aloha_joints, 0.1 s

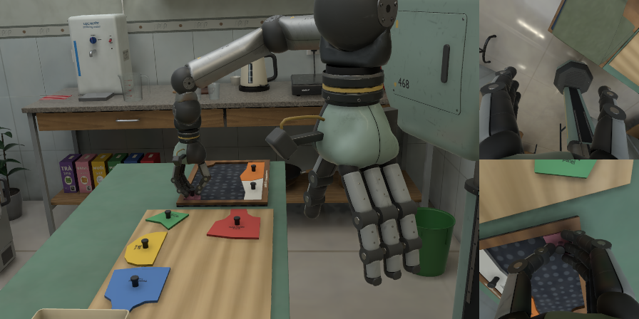R joints 85 73 -107 81 -68 2 127, 469 -559 38, 1 0 -100, 88 -48 1, 12, tips 0 -15 145, 23 12 145, 0 15 146, -23 10 145. L joints 147 53 -132 126 -78 29 -108, 422 296 315, 0 0 -100, 14 -99 0, 126, tips 0 76 145, 23 -74 147, 0 -74 147, -23 -74 147. Torso joints 739. Base. Camera 650 734 570, -23 -92 -33, -97 26 -4
[2.568, 0.925, -2.303, 2.193, -1.360, 0.508, -1.893, 1.00, 0.000, 0.076, 0.145, 0.023, -0.074, 0.147, 0.000, -0.074, 0.147, -0.023, -0.074, 0.147, 1.487, 1.270, -1.871, 1.408, -1.183, 0.029, 2.216, 0.09, 0.000, -0.015, 0.145, 0.023, 0.012, 0.145, 0.000, 0.015, 0.146, -0.023, 0.010, 0.145, 0.739, 0.000, 0.000, 0.000]

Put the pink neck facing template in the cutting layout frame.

[2.569, 0.925, -2.303, 2.194, -1.360, 0.507, -1.893, 1.00, 0.000, 0.076, 0.145, 0.023, -0.074, 0.147, 0.000, -0.074, 0.147, -0.023, -0.074, 0.147, 1.480, 1.261, -1.872, 1.398, -1.174, 0.031, 2.217, 0.00, 0.000, -0.012, 0.144, 0.023, 0.011, 0.145, 0.000, 0.009, 0.144, -0.023, 0.011, 0.145, 0.739, 0.000, 0.000, 0.000]
